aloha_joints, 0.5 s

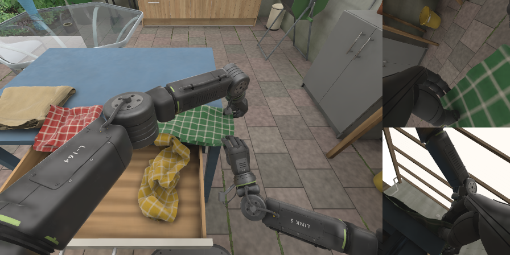R joints 15 49 -68 119 -89 -60 116, 452 -113 801, 92 24 -30, 29 8 95, 0, tips 14 36 102, 18 48 105, 3 49 105, -10 45 102, -23 46 92. L joints 81 -12 -88 47 73 -62 -33, 588 -152 796, 32 33 -89, -9 94 32, 28, tips 13 -18 105, 18 -59 105, 3 -59 106, -11 -59 102, -23 -62 92. Torso joints 597. Base. Head 0 50. Camera 130 -2 1263, 64 0 -77, 0 -100 0
[1.407, -0.208, -1.530, 0.829, 1.274, -1.082, -0.576, 0.35, 0.013, -0.018, 0.105, 0.018, -0.059, 0.105, 0.003, -0.059, 0.106, -0.011, -0.059, 0.102, -0.023, -0.062, 0.092, 0.255, 0.860, -1.183, 2.084, -1.562, -1.040, 2.032, 0.00, 0.014, 0.036, 0.102, 0.018, 0.048, 0.105, 0.003, 0.049, 0.105, -0.010, 0.045, 0.102, -0.023, 0.046, 0.092, 0.597, 0.000, 0.000, 0.000, 0.000, 0.871]

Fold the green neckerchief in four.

[1.407, -0.189, -1.530, 0.855, 1.271, -1.085, -0.569, 0.10, 0.014, -0.032, 0.102, 0.017, -0.052, 0.104, 0.003, -0.053, 0.104, -0.011, -0.052, 0.102, -0.023, -0.053, 0.092, 0.255, 0.860, -1.183, 2.084, -1.561, -1.039, 2.032, 0.00, 0.014, 0.044, 0.099, 0.018, 0.043, 0.102, 0.004, 0.046, 0.103, -0.010, 0.045, 0.102, -0.023, 0.046, 0.092, 0.597, 0.000, 0.000, 0.000, -0.003, 0.871]
